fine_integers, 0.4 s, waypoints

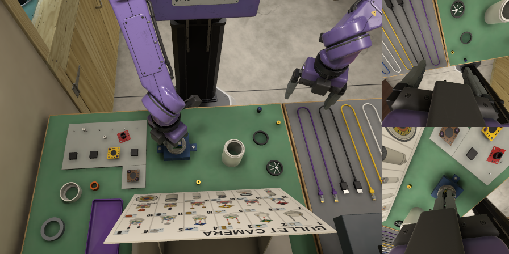R 507 -126 85, 0 0 -100, -71 -71 0, 8. L 440 253 174, 0 0 -100, -39 -92 0, 94. Base. Camera 833 -86 796, -46 3 -89, 6 100 0
50719,-12558,8478,29036,-11991,79,813,44003,25251,17428,-30771,6167,-39,9400,0,0,0

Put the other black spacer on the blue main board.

50720,-12561,8394,28939,-12083,106,2313,44083,25213,17449,-30769,6167,-34,9400,-5,0,-4
